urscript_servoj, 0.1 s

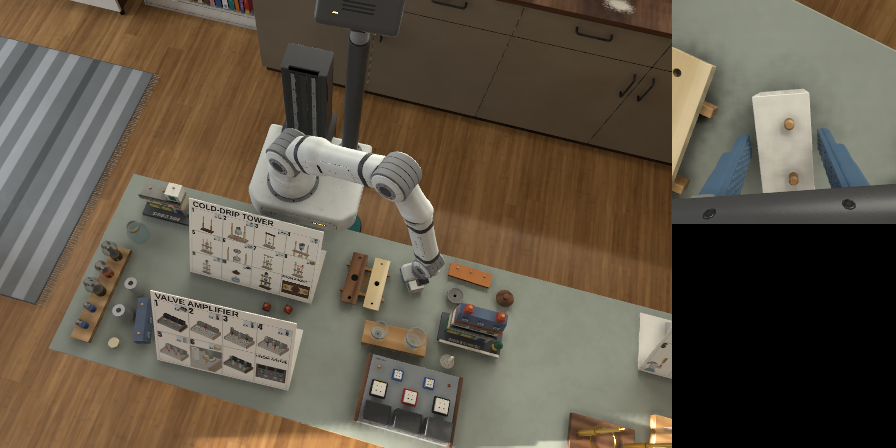R joints -68 51 108 11 27 30, 222 447 799, -12 -7 -99, -47 88 0, 58. Torso joints 562. Base. Camera 824 285 2474, -39 -7 -92, -24 97 3
servoj([-1.1825, 0.8912, 1.8933, 0.1895, 0.4740, 0.5222])
rq_move(120)
set_torso([0.562])
set_base([0.000, 0.000, 0.0000])

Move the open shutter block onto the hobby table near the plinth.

servoj([-1.1824, 0.9062, 1.8868, 0.1927, 0.4662, 0.5185])
rq_move(213)
